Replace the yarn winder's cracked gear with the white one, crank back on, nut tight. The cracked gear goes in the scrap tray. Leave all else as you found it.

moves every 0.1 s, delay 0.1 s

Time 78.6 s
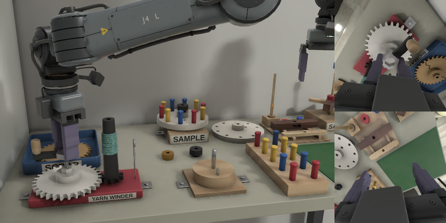C518 R604553482500600500598500482094e646496402 L451576415500600500436500576033e532498394

L499503500
hold
hold
hold
L500504500498500503500
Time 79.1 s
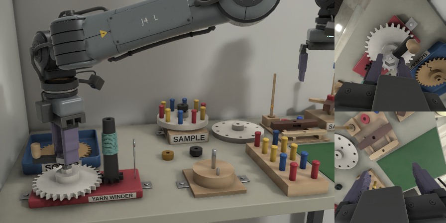C518 R604553482500600500598500482094e646496402 L451577414500600500436500576033e532498393

L501509501495499506500
L502509500495499506500e498494472
L502507500496500505500e497494478
L500505500
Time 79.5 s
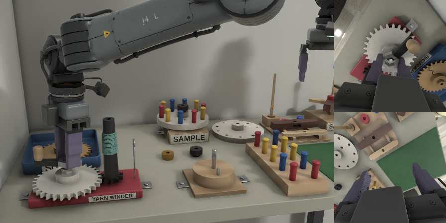C518 R604553482500600500598500482094e646496402 L452580414494600494435500576033e531496384

L500504501500500501500
L499502502
L499502501
L498502499
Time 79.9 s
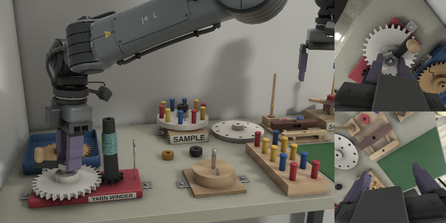C518 R604553482500600500598500482094e646496402 L452581415491599493435500576033e531495382

L497501497
L498501497502500497500
L499501499504500495500
L499502499505500494500
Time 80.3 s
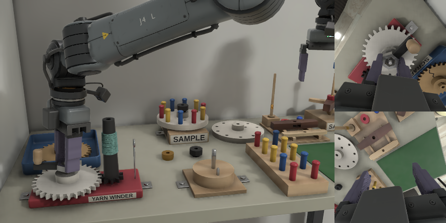C518 R604553482500600500598500482094e646496402 L451582414493600494435500576033e530495384

L500503500504500495500
L500504500502500497500
L501504500
hold
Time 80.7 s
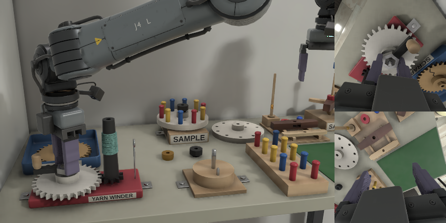C518 R604553482500600500598500482094e646496402 L451583414500600500435500576033e528497390

L500501500
hold
hold
L500501500500500500512
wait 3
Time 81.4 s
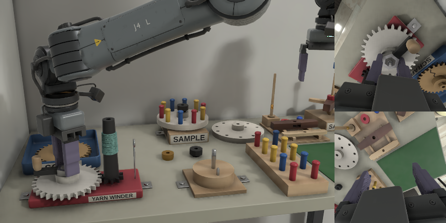C518 R604553482500600500598500482094e646496402 L451584414500600500435500576033e528497389

hold
L500500500
L500498500
L500493500
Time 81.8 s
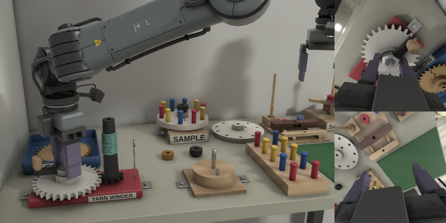C518 R604553482500600500598500482094e646496402 L451584414500600500435500576045e528497389

L500486501
L501477503
L502472507500502500500
L503481519500505500500
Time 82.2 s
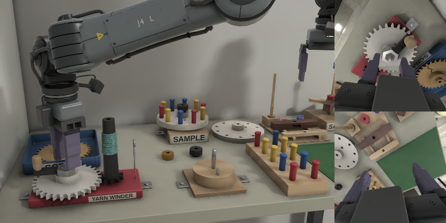C518 R604553482500600500598500482094e646496402 L451578415500600500435500576045e531497392

L505492531500507500500
L511500539500510500500
L519504542500512500500
L531505536500513500500
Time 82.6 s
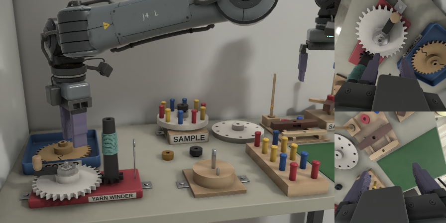C518 R604553482500600500598500482094e646496402 L454573427500600500444500583045e532498396

L540505529500513500500e513498487
L545505524500512500500e514497483
L546504522500512500500e513497482
L546504521501512499500e509496482
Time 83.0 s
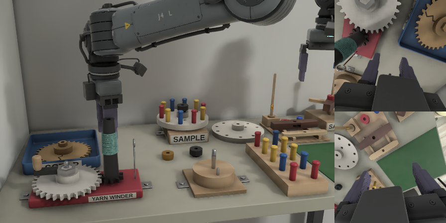C518 R604553482500600500598500482094e646496402 L470575441500600500461500592045e537497390

L546505521501511499500e504495482
L545505521500511500500e499495483
L542507520500511500500
L533515516500509500500
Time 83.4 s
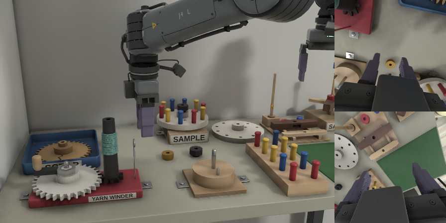C518 R604553482500600500598500482094e646496402 L491577451500600500478500598045e539495382

L522522510500506500500
L511520505
L504515502501501499500
L501509500
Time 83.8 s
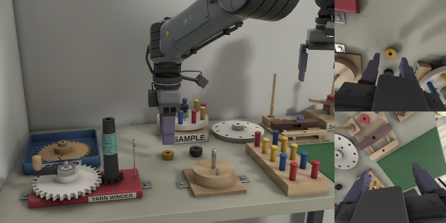C518 R604553482500600500598500482094e646496402 L502585455499600499488500599045e533494380

L499504500
hold
hold
hold
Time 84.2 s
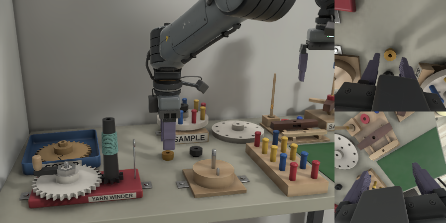C518 R604553482500600500598500482094e646496402 L502587456500600500488500599045e532495381

L500504500
L500509500
L500514500
L500518499
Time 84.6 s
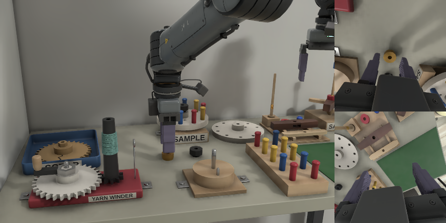C518 R604553482500600500598500482094e646496402 L502591456500600500488500599045e531495382

L500515500
L500510500
hold
hold
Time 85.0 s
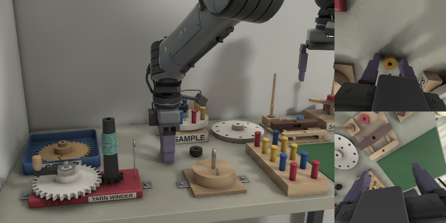C518 R604553482500600500598500482094e646496402 L502596455500600500488500599045e529495383

L500500500500500500460
L500500500500500500460
L500500500500500500460
hold
L500500500500500500466
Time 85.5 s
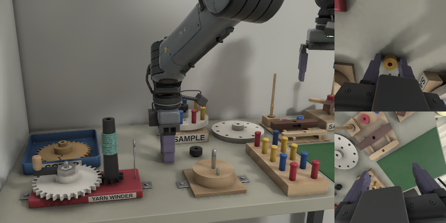C518 R604553482500600500598500482094e646496402 L502596455500600500488500599034e529495383

hold
hold
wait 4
L500492500
L500483500
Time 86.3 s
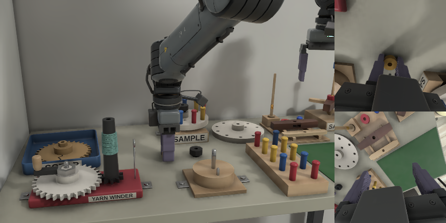C518 R604553482500600500598500482094e646496402 L502595455500600500488500599028e529495383

L500469500
L498458500500498500500e517498492
L490458495499491500500
L479463490499483500500
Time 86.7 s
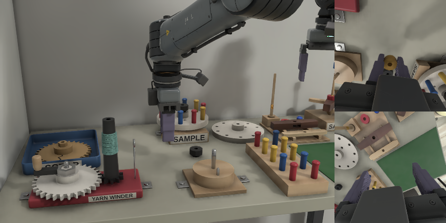C518 R604553482500600500598500482094e646496402 L501580455500600501485499599028e534494380

L468476484500474500500e525503514
L458489479500465500500e510504518
L452497476499461500500
L452499477499461500500
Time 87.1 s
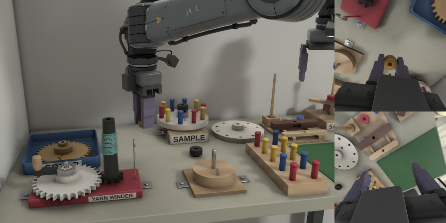C518 R604553482500600500598500482094e646496402 L485571447500600500444500583028e544495385

L454500477500460500500
L453500475500460501500
L456500469499459501500
L461500464499459501500
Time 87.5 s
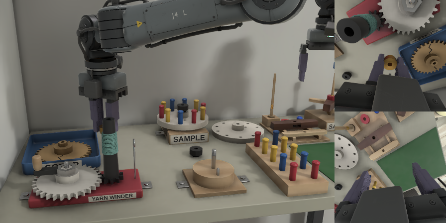C518 R604553482500600500598500482094e646496402 L465572436501600500406501535028e543497397

L470500459499460501500
L477500457500462500500
L484504464500466500500
L490508477499471501500
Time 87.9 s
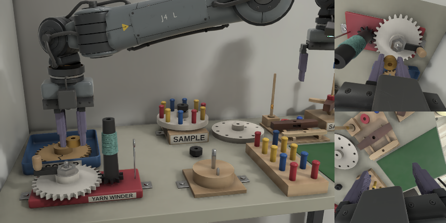C518 R604553482500600500598500482094e646496402 L452572417501600501405501470028e539498403

L495510489499478501500
L498509496499485500500
L499506500500491500500
hold
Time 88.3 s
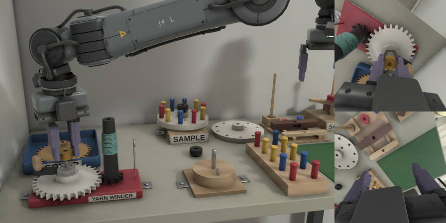C518 R604553482500600500598500482094e646496402 L451576414500600500415500447028e538498404

L501501500
hold
hold
hold
L500502500
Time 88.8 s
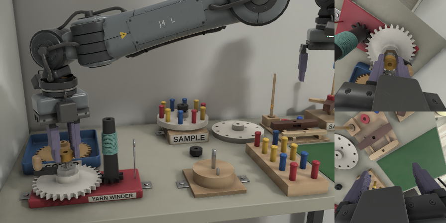C518 R604553482500600500598500482094e646496402 L451576414500600500416500446028e538498404

L500504500
L499505500
L499505500
L500506500
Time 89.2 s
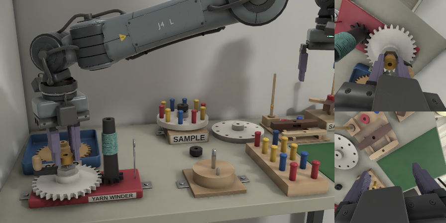C518 R604553482500600500598500482094e646496402 L451578414500600500416500446028e537498404

L500506500e498500495
L500503500e498500495
Le499500499
hold
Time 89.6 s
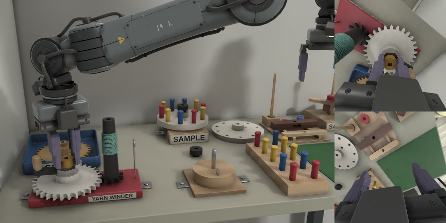C518 R604553482500600500598500482094e646496402 L451580414500600500416500446028e537498403

hold
L500502500500513500500
L499502500500529500500
L499502500500542500500
L499502500500550500500
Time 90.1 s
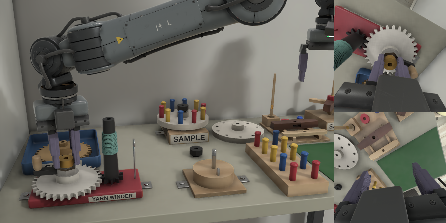C518 R604553482500600500598500482094e646496402 L451580414500600500406500465028e536498401

L499502500500554500500
L499502500500555500500e485497477
L499502500500554500500
L500502500500554500500
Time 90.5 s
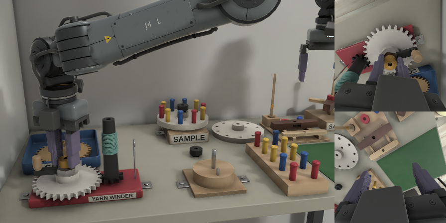C518 R604553482500600500598500482094e646496402 L451580414500600500414500552028e530497391

L500502501500555501500
L500502501500555500500e476490471
L500502501500555500500
L500502500500555500500
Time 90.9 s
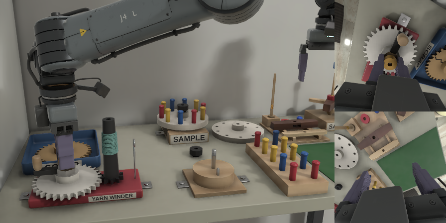C518 R604553482500600500598500482094e646496402 L450580414500600500470500595028e523495383

L500502500500555500500
L500502500500554500500
L501502500500554500500
L501502500500555500500
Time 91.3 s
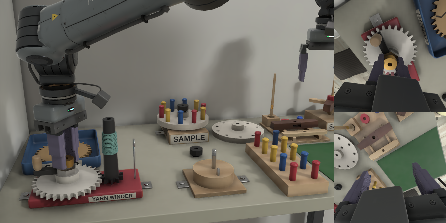C518 R604553482500600500598500482094e646496402 L450580414500600500550500586028e511488372

L501502500500555500500
L501502500500555500500
L501502499500555500500
L500502499500555500500e475480493
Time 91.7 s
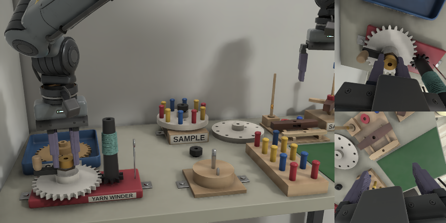C518 R604553482500600500598500482094e646496402 L451580414500600500598500520028e499479365

L500502499500554500500
L500502499500554500500
L500502499500555500500
L500502499500555500500
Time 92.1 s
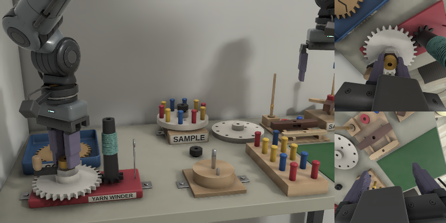C518 R604553482500600500598500482094e646496402 L451580414500600500581500442028e488470363

L500502499500555500500e476480505
L500502499500553500500
L500502499500545500500
L500502499500535500500
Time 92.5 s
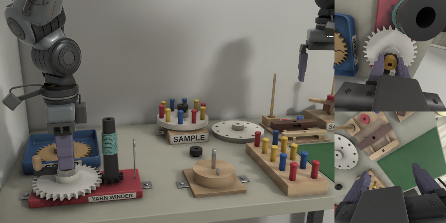C518 R604553482500600500598500482094e646496402 L451580414500600500512500401028e477460364

L500502499500520500500
L500502499500507500500
hold
hold
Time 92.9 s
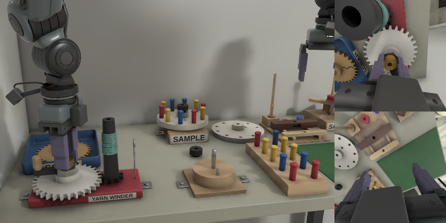C518 R604553482500600500598500482094e646496402 L451580414500600500479500402028e472456367

L500502499500500500510
hold
hold
hold
hold
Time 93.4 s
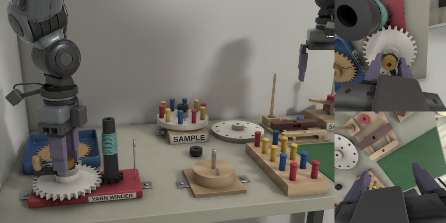C518 R604553482500600500598500482094e646496402 L451581414500600500479500402038e472456367

hold
L500500501500493500500
L499500501500480500500
L499500500500465500500
L500500500500454500500e523521492
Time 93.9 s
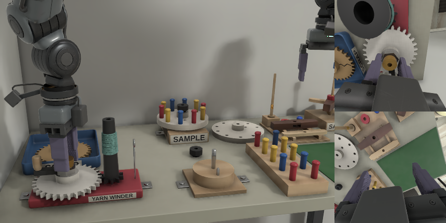C518 R604553482500600500598500482094e646496402 L451581414500600500493500400038e474458366

L500500500500448500500
L500500500500447500500
L500500500500447500500
L500500500500446500500
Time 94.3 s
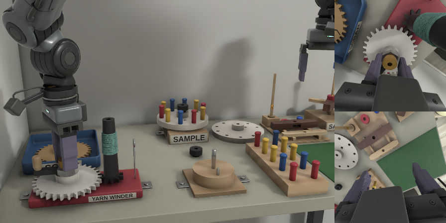C518 R604553482500600500598500482094e646496402 L451580414500600500564500424038e484467363

L500500500499446500500e527523504
L500500501500447500500
L500501501500447500500
L500501500500446500500
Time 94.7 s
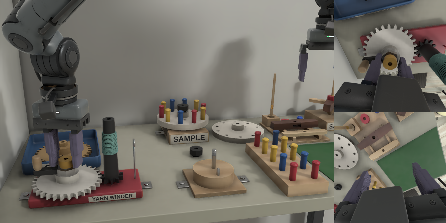C518 R604553482500600500598500482094e646496402 L451580414500600500600500496038e496477364

L500500500500447500500
L500500500500447500500
L500500500500446500500e527520519
L500500500499446500500
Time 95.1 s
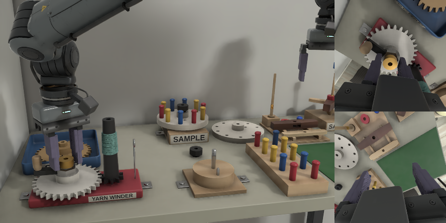C518 R604553482500600500598500482094e646496402 L451580414500600500570500571038e507485369

L500500500499447500500
L499500500500447500500
L500500500500447500500
L500500501500447501500
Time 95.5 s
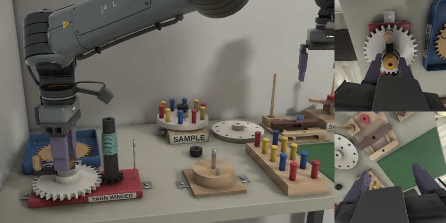C518 R604553482500600500598500482094e646496402 L451580414501600500494500600038e519493379

L500499501500447501500
L500500500499447500500
L499500500499446500500
L499499500500447500500
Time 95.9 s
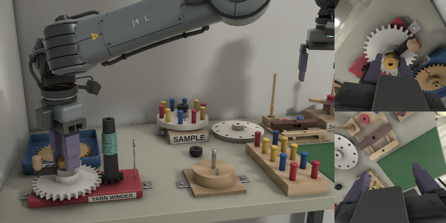C518 R604553482500600500598500482094e646496402 L451580414500600500422500563038e529497390

L500499500500448501500
L500500500499447501500
L500500500499452500500e506501511
L499500500499461500500
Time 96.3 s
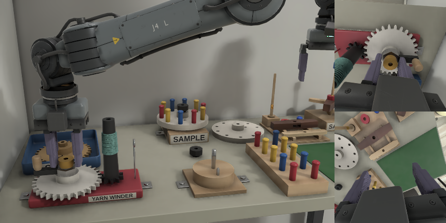C518 R604553482500600500598500482094e646496402 L451580414500600500401500484038e535498400

L499500499499474500500
L500500501500489500500
hold
hold
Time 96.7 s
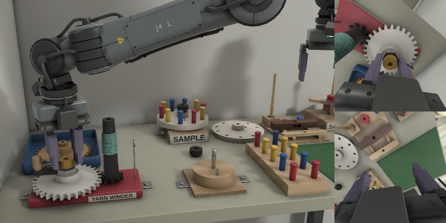C518 R604553482500600500598500482094e646496402 L451580414501600500416501446038e536498403

L500500499500500501462
L500500500
hold
hold
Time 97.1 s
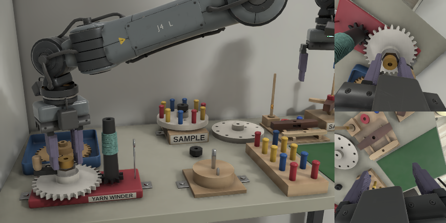C518 R604553482500600500598500482094e646496402 L451580414500600500416500445038e537498403

hold
hold
hold
hold
L500500500500508500500
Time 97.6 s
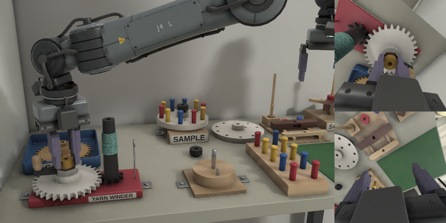C518 R604553482500600500598500482094e646496402 L451580414500600500416500446028e537498403

L500500500500521500500
L500500500500535500500
L500500500500546500500
L500500500500552500500e489498480
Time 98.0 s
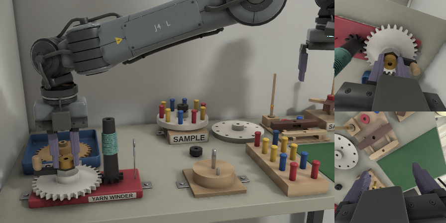C518 R604553482500600500598500482094e646496402 L451580414500600500402500483028e536498400

L500500500499554500500
L500501500499554500500
L500501500500554500500
L500501500500554500500e480493475
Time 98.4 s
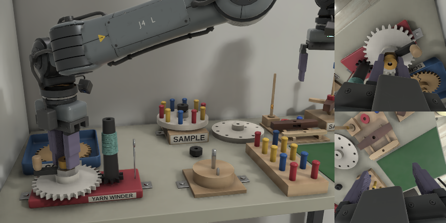C518 R604553482500600500598500482094e646496402 L451580414500600500420500561028e530497392

L500501500500554500500
L500501500500554500500
L500501500500554500500
L500501500500554501500
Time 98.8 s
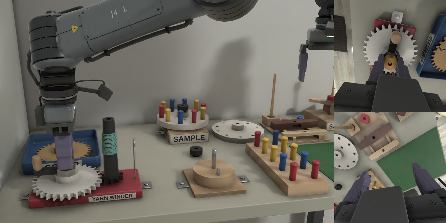C518 R604553482500600500598500482094e646496402 L451580414500600500491500600028e521494381

L500501500500554501500
L500501500500554500500
L500500500500554500500
L500500500500554500500
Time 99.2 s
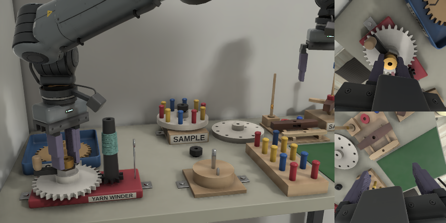C518 R604553482500600500598500482094e646496402 L451580414500600500568500573028e510487371

L500500500500554500500
L500500500500554500500
L500500500500554500500
L500501500500553500500
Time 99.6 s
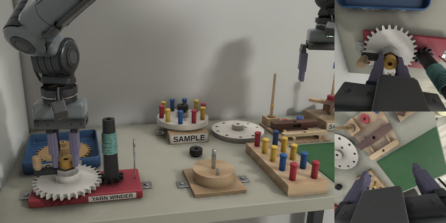C518 R604553482500600500598500482094e646496402 L451580414500600500600500498028e497478364

L500501500500553500500
L500501500500554500500e476480499
L500501500500554500500
L500501500500554500500
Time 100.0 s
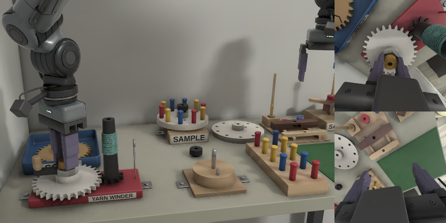C518 R604553482500600500598500482094e646496402 L451580414500600500567500425028e486468363

L500501500500554500500
L500501500500549500500
L500501500500540500500e484486507
L500501500500526500500
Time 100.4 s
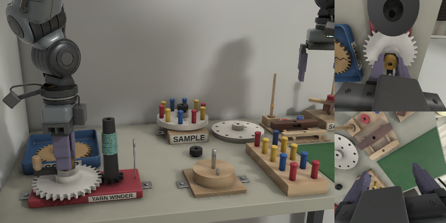C518 R604553482500600500598500482094e646496402 L451580414500600500495500400028e474459366

L500501500500511500500
hold
hold
L500501500500499500510
hold
